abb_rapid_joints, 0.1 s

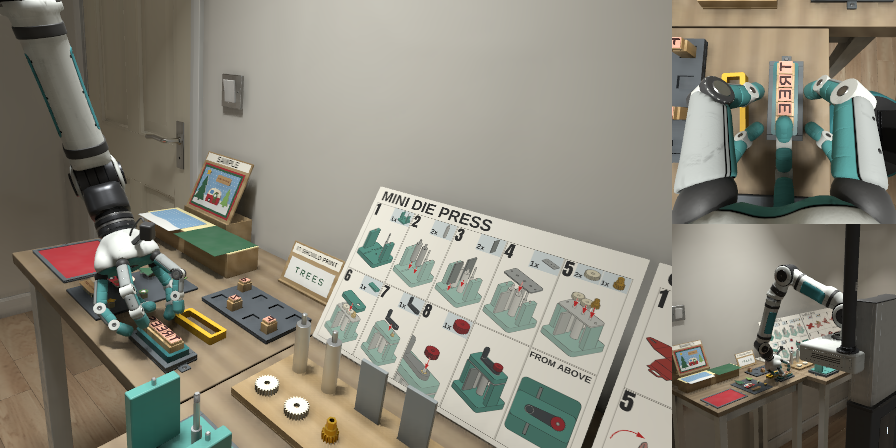R joints -10 57 105 -63 43 -60, 539 -65 41, 4 -61 -79, -59 63 -51, 50, tips 0 -49 146, 47 -15 147, 22 30 147, 8 -11 125, -34 -11 147. Torso joints 788. Base. Camera 249 -661 425, 74 60 -30, 65 -75 11
MoveAbsJ [-10.4,57.0,105.5,-63.0,42.6,-59.6], vmax, fine, tool0;
g_MoveTo 50.0;
Set_thumb [0.0,-49.0,146.2];
Set_index [46.8,-15.0,146.7];
Set_middle [21.8,29.5,147.1];
Set_ring [7.9,-10.7,124.5];
Set_little [-34.3,-11.0,147.1];
Set_torso [788.1];
Set_base [0.0,0.0,0.0];

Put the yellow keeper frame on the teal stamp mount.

MoveAbsJ [-10.4,55.4,106.3,-62.3,42.9,-60.4], vmax, fine, tool0;
g_MoveTo 50.1;
Set_thumb [0.0,-48.9,146.2];
Set_index [46.9,-15.1,147.0];
Set_middle [21.6,29.6,147.7];
Set_ring [8.2,-10.4,124.3];
Set_little [-34.4,-10.9,147.0];
Set_base [0.0,-0.3,0.0];
